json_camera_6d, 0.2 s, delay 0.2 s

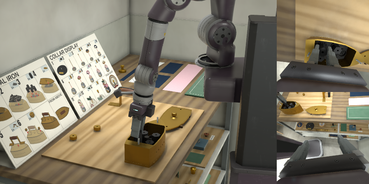R 567 -108 1758, -68 64 35, 14 -36 92, 94. L -4 139 1553, -14 89 43, 39 -35 85, 27. Base. Camera 818, 1 -93 -37
{"right": {"position": [0.567, -0.108, 1.758], "rotation": [-0.719, -0.676, -0.159, 0.138, -0.363, 0.922], "gripper": 0.094}, "left": {"position": [-0.004, 0.139, 1.553], "rotation": [-0.909, -0.286, 0.302, 0.392, -0.348, 0.851], "gripper": 0.027}, "base": [0.000, 0.000, 0.000]}

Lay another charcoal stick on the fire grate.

{"right": {"position": [0.566, -0.108, 1.758], "rotation": [-0.719, -0.676, -0.159, 0.138, -0.363, 0.921], "gripper": 0.094}, "left": {"position": [-0.005, 0.166, 1.563], "rotation": [-0.908, -0.291, 0.302, 0.394, -0.345, 0.852], "gripper": 0.021}, "base": [0.000, 0.000, 0.000]}
